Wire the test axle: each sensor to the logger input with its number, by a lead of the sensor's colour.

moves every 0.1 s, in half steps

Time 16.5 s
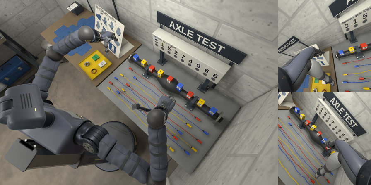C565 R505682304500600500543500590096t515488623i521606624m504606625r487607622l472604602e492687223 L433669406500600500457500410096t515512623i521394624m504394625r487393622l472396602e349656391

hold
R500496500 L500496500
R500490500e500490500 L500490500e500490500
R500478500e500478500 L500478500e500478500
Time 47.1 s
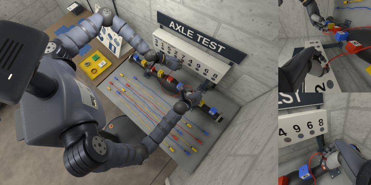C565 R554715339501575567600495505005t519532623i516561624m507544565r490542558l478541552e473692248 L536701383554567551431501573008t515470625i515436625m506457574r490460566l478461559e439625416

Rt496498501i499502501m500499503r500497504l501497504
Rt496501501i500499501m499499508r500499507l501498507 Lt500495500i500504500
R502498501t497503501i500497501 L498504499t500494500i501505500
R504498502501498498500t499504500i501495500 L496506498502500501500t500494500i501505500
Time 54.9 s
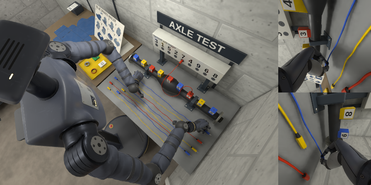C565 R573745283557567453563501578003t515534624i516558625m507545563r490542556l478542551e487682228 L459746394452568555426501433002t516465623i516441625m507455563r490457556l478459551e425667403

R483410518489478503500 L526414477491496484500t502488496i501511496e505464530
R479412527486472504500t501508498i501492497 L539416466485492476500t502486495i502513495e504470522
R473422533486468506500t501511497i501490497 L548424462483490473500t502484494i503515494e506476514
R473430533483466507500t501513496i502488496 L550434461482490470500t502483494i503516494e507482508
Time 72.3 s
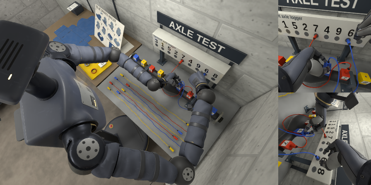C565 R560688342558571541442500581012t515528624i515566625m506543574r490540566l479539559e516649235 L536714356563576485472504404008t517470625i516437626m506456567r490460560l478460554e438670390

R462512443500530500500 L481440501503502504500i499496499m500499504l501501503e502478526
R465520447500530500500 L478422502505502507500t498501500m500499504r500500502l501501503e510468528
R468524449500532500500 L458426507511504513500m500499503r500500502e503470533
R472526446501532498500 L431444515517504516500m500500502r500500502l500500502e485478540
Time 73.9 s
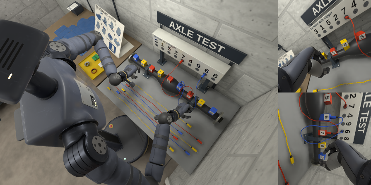C565 R547721304569568477532500595012t515528624i515566625m506543574r490540566l479539559e484677215 L466715379519596522448529419012t515472625i515434625m507457574r490460566l479461560e407660417

R509564480498532499500 L446540537515504535500
R508566481499530497500 L450540534514504537500
R509566482499530497500 L452540535514504537500
R507568483498530499500 L452540535514504537500
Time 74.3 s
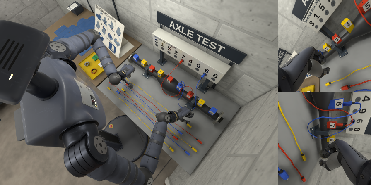C565 R549735299563567461552500585012t515528624i515566625m506543574r490540566l479539559e477686223 L454723387494594532439522424012t515472625i515434625m507457574r490460566l479461560e404658419

R506564485500524500500 L452540535514504537500e497496501
R505560487501518498500 L452540535515504535500e500498500
R504550493501510498500 L452540535515504535500e500500500
R501536498500504500500 L450542534514502537500
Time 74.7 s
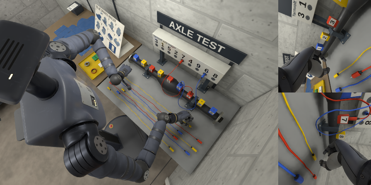C565 R549747297558567454562500578012t515528624i515566625m506543574r490540566l479539559e473690230 L442732395471586543432513428012t515472625i515434625m507457574r490460566l479461560e403658419

R500518500 L452542535514502537500
L450546534515504535500
L453550532513504532500
L461554527511504526500
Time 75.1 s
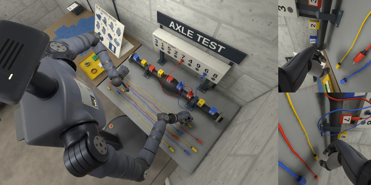C565 R549748297558567454562500578012t515528624i515566625m506543574r490540566l479539559e472690231 L431741403452571551428502430012t515472625i515434625m507457574r490460566l479461560e403660417

L477550517507502517500
L489542508e512516486
L497524501
L500508500500500500500
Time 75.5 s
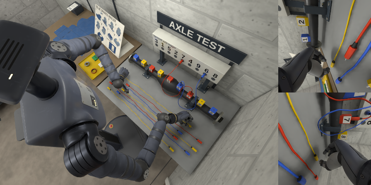C565 R549748297558567454562500578012t515528624i515566625m506543574r490540566l479539559e472690231 L429749404449567553428500431012t515472625i515434625m507457574r490460566l479461560e404664415

R500500500
hold
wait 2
R498498499
R496498498
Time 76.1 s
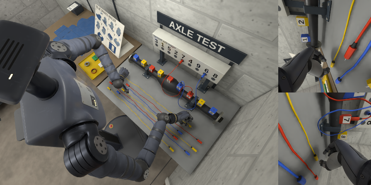C565 R549748297558567454562500579012t515528624i515566625m506543574r490540566l479539559e472690231 L429749404449567553428500431012t515472625i515434625m507457574r490460566l479461560e404664415

R496498498
hold
hold
hold
Le483508498
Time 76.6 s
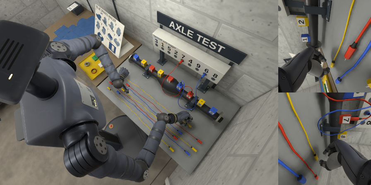C565 R549748296558567454562500578012t515528624i515566625m506543574r490540566l479539559e472690231 L429749404449567553428500431012t515472625i515434625m507457574r490460566l479461560e404664415

L501500498e461518493
Le448524488
Le445526484
Le446526482
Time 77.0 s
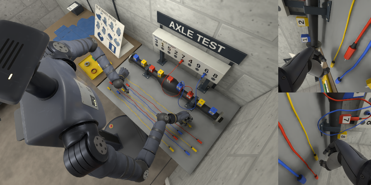C565 R549748296558567454562500578012t515528624i515566625m506543574r490540566l479539559e472690231 L429749404448567553428500430012t515472625i515434625m507457574r490460566l479461560e395668412

Le448524479
Le450524475
Le451524474
Le453526470
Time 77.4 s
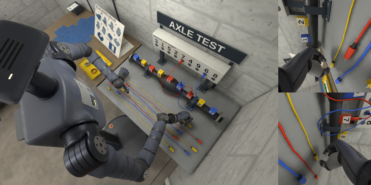C565 R549748296558567454562500578012t515528624i515566625m506543574r490540566l479539559e472690231 L429749404448567553428500430012t515472625i515434625m507457574r490460566l479461560e384674407

Le453524466
Le455524462
Le456524459
L501500498e458524455
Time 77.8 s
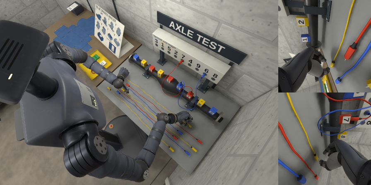C565 R549748296558567454562500578012t515528624i515566625m506543574r490540566l479539559e472690231 L429749404448567553428500430012t515472625i515434625m507457574r490460566l479461560e375679399

Le458524451
Le460524447
Le465522447
hold
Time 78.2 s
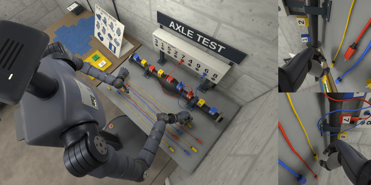C565 R549748296558567454562500578012t515528624i515566625m506543574r490540566l479539559e472690231 L429748404448567553428500430012t515472625i515434625m507457574r490460566l479461560e367684388

hold
hold
R502520496t500502500i500498500 L498518499t500497500i500502500
R501538494500498500500 L496534498t500497499
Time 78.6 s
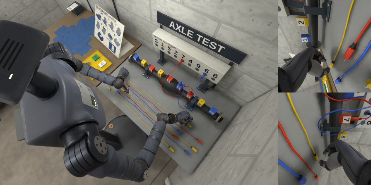C565 R549749296558567454562500578011t515528624i515565625m506543574r490540566l479539559e472690231 L429750404449567553428500431011t515471625i515434625m507457574r490460566l479461560e366685387

R500542496t500509498i501492498m500500498r500500499l500500499 L497538496t501491498i501509498m500500498r500500499l500500498
R499534497t500501500i500499500m500501500r499500500l500499500 L501530498t500499500i500501500m500499500r499500500l501500500
R501518498t501506498i501493498m500500499r500500499l500500499 L501516498t500494498i500506498m500500499r500500499l500500499
R500506500t502512496i502488496m500500497r500500497l500500497 L500506500t501488496i502512496m500500497r500500497l500499498
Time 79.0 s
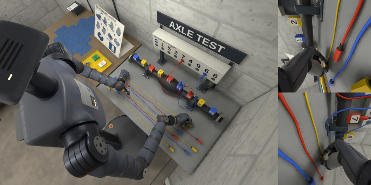C565 R549755295559567455561500579004t515533623i516561624m506544573r490540565l479539559e471691233 L429756404449567554428500431004t515467623i516439625m507456573r490460565l479461559e368686385

Rt502516494i503484494 Lt503483494i503516494l501500497
Rt502514495m500500497r500500497 Lm500500497r500500497l501499497
Rm500500497r500500497l501501498 Lm500500497r500500497
Ri503484494m500500497l501501498 Lm500500497l500500498
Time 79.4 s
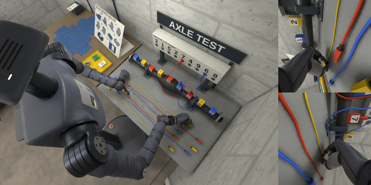C565 R549755296559567455561499579001t515536622i516559624m506544569r490540561l479540556e471691233 L429756404449567554428501431001t515464623i516440624m507456569r490460561l479460555e368686385

Rm500500497r500500497l501501498 Li503516494m500500497r500500497l500500498
Rt502514496m500500497l500500498 Lm500500497l500500498
Rm500500497r500501497l500500498 Lm500500497r500499497l500499498
R498496499 L498494499
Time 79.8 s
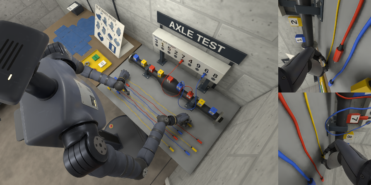C565 R549755296559567455561499579001t515536623i516559624m507544565r490540558l479540553e471691233 L429755404449567554428501431001t515464623i516440624m507456565r490459558l479460552e368686385

R498476499m500501498l500501498 L498474499m500499498l500499498
R499448502500498500500t501512496i501486495m500501498r499501499 L503446499498500499500t502488496i502513495r499499499
R494426506500492500500t501507498i500493498 L510424494496500495500t501494499i501507498m500499498l500499499
R487414516500484500500t501505499i501495499r500502499l500501499e521480461 L523412487489498487500t501496499i500505498r500499499
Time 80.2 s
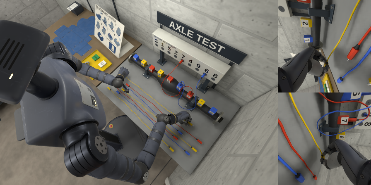C565 R548744297560567457558500581002t515535623i516559624m507545563r490541556l478541551e472690229 L430743403450570552428500431002t516465623i516440624m507455563r490458557l478458551e365684387

R479406527498474499500 L536408479482498479500i500505499r500499499
R474408536498466499500t501507498i501493498 L548414474478496473500r500499499
R472418539500464500500t501509497i501491497 L553424474478496470500t501493498i501506498
R471424541500462500500t501511496i501489496 L553432474478496470500t500494498i501506498
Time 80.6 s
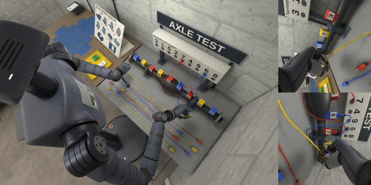C565 R543725305569567473537500593002t515535624i516559625m507545563r490543556l478542550e478684220 L441726397465586538430504429002t516465623i516440624m507455562r490457556l478458551e364682389

R471426541500462500500t502513496i502487496 L551434473475498471500e514502503
R474428540500462500500t502510497i502489497 L549434472475498471500e517504502
R476430541502462501500t501508497i501491497 L551436473476496469500e520508497
R477432547502462501500t501511497i501490496 L554438475476496469500
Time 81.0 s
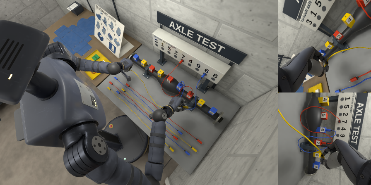C565 R537710315574567493509500600002t515534624i516558625m507545563r490543556l478542550e486677216 L453713391486597521433506426002t516465623i516440624m507455562r490457556l478458551e368684389

R482436551500462500500t501509498i501491497 L558442477476496469500
R488444557499462502500t501507498i501494498 L564450482478496470500
R495450565499462502500t501509497i501492497 L568456487478498470500
R501458571500462500500t502511496i502490496 L573462491475498471500
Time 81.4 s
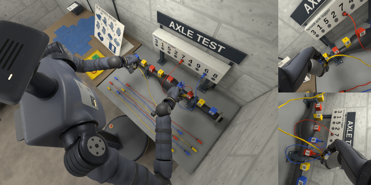C565 R535698328573567513481501598002t515534624i516559625m507545563r490543556l478542550e497669219 L467703386507600504436508424002t516465623i516440624m507455562r490457556l478458551e375687386

R505464575502460501500t501513495i502488495 L576468493475496471500
R509468577502460501500t502515495i503486495 L579472497476496469500
R510468578502462501500t502516494i503484494 L581476498476498469500e536510488
R509472580500462500500 L581478498476498469500t501493498i501507498e536508488
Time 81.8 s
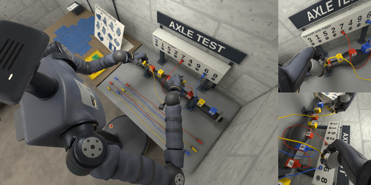C565 R537692346566567534454500589002t515535623i517558624m507545563r490543556l478542550e508660229 L485697385529595486439507421002t515465623i516440624m507455562r490457556l478458551e384690383

R510474583499460502500t502517494i502483493 L581478498476496469500t501491498i501509498e536510483
R516488584499462502500 L578490499476496469500t501489497i501511497
R528510583500464500500 L574508501476496469500t501487496i502513496
R535534575502468501500 L563534502479496471500t502485495i503515494
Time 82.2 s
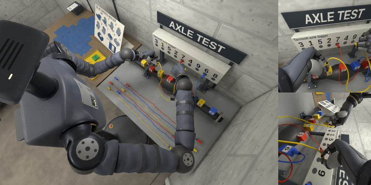C565 R541691364555567550432501573001t515535623i517558624m507545563r490543556l478542550e518649245 L503696384549582472443506418002t515465624i516441625m507455562r490457556l478458551e391692379

R536548560502476501500 L543560505483498477500t502483494i503516493
R528554540500484500500 L520570504488498484500
R521546525500490500500 L506562506494498490500t502482494i502517494
R511530513t502511497i501489497r499501500 L499540502t502485495i502513495
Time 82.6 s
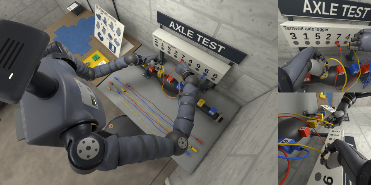C565 R547701373549567556425500566002t515535623i517558624m507545563r490543556l478542550e515654259 L508708385557574466444505417001t515464624i516441625m507455562r490457556l478458551e388694373

R504514505t502506498i500494498 L498518499t501491498i501508498
R503502499501500498500 L498504499500500500500t501493498i501507498
hold
Rt501507498 L500500500
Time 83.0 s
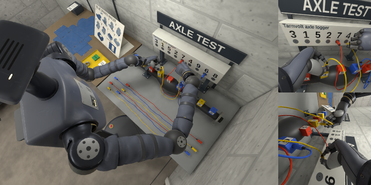C565 R547702373549567556424500566003t516534623i516559625m507545563r490543556l478542550e514655260 L507709385558574466444505417002t515465624i516440625m507455562r490457556l478458551e388694373

hold
hold
hold
hold
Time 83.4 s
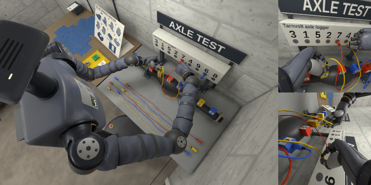C565 R547702373549567556424500566003t516534624i516559625m507545563r490543556l478542550e514655260 L508709385558574466444505417002t515465624i516440625m507455562r490457556l478458551e388694373

hold
hold
hold
R501496503494500506500 L495504504492500494500
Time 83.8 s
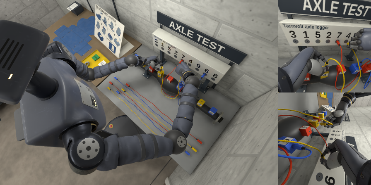C565 R547702373549567556424500566003t516534624i516559625m507545563r490543556l478542550e514655260 L508709385558574466444505417002t515465624i516440625m507455562r490457556l478458551e388694373

R502494505490500510500 L494506508486500488500
R501494507 L494508508489500492500
R502500505 L498508504
R504500505 L500506500
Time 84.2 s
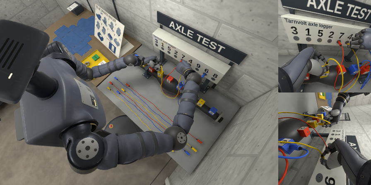C565 R547702374546571553424500566003t516534624i516559625m507545563r490543556l478542550e514653263 L507711386561569461445502417002t515465624i516440625m507455562r490457556l478458551e385694373

R507498504 L499506497
R505498503 L499506497
R503498504 L500506500
R503500504
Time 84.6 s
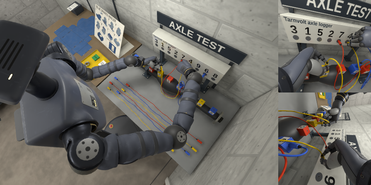C565 R548702375546571553424500566003t516534624i516559625m507545563r490543556l478542550e514653265 L507712386562569461445503417002t516465624i516440625m507455562r490457556l478458551e385694373

hold
R502500501t499507498
hold
L500504500t501491497i502509497
